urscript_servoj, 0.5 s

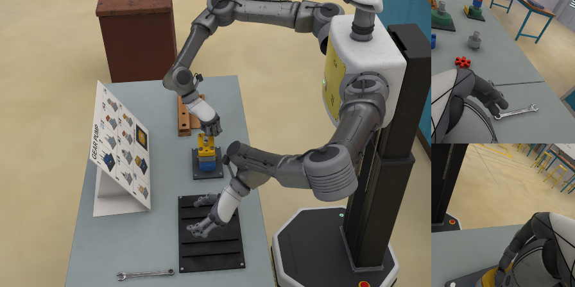R joints 87 41 -103 82 -39 63 82, 531 -32 116, -4 -4 -100, -68 73 0, 0, tips 18 39 122, 19 62 123, 7 47 74, -11 45 66. L joints 81 83 -100 127 -153 72 7, 596 383 157, 76 -27 -59, -18 -96 21, 68, tips 12 -9 134, 26 -93 135, 7 -93 135, -11 -44 71. Torso joints 765. Base. Camera 555 1336 1279, -2 -75 -66, -100 6 -3
servoj([1.5151, 0.7069, -1.7952, 1.4225, -0.6730, 1.0984, 1.4391]) # right
rq_move(255) # right
set_thumb([0.018, 0.039, 0.122]) # right
set_index([0.019, 0.062, 0.123]) # right
set_middle([0.007, 0.047, 0.074]) # right
set_ring([-0.011, 0.045, 0.066]) # right
servoj([1.4127, 1.4446, -1.7418, 2.2114, -2.6785, 1.2525, 0.1300]) # left
rq_move(89) # left
set_thumb([0.012, -0.009, 0.134]) # left
set_index([0.026, -0.093, 0.135]) # left
set_middle([0.007, -0.093, 0.135]) # left
set_ring([-0.011, -0.044, 0.071]) # left
set_torso([0.765])
set_base([0.000, 0.000, 0.0000])

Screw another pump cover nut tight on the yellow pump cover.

servoj([1.5035, 0.8123, -1.8069, 1.5687, -0.6745, 0.8319, 1.7081]) # right
rq_move(253) # right
set_thumb([0.018, 0.038, 0.122]) # right
set_index([0.019, 0.065, 0.124]) # right
servoj([1.4128, 1.4443, -1.7419, 2.2107, -2.6776, 1.2528, 0.1295]) # left
rq_move(88) # left
set_thumb([0.011, -0.008, 0.134]) # left
set_ring([-0.011, -0.043, 0.071]) # left
set_base([0.000, 0.000, -0.0002])
